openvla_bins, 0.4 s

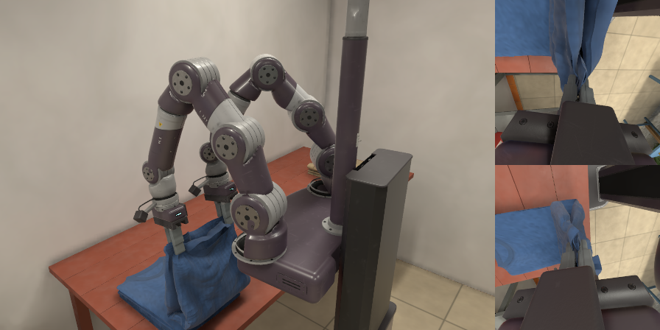R -65 172 1169, 17 95 25, 79 2 -62, 9. L -190 225 1031, 18 95 25, 68 6 -73, 8. Base. Camera 1690, -2 -93 -38

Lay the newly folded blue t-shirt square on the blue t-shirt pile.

111 136 147 125 129 124 13 111 136 148 126 130 125 11 128 128 128
